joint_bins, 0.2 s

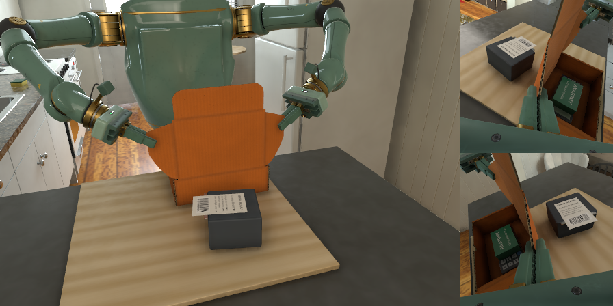R joints 101 48 -123 86 -12 37 -106, 562 -160 189, 30 83 -47, 94 -34 0, 2. L joints 106 47 -130 86 -2 36 -113, 563 167 190, 32 -82 -47, -94 -35 -1, 2. Torso joints 426. Base. Camera 1361 -188 509, -88 24 -42, 28 96 -3

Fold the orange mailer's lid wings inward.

138 140 120 174 147 46 170 0 127 144 136 173 154 46 156 0 128 128 128 128
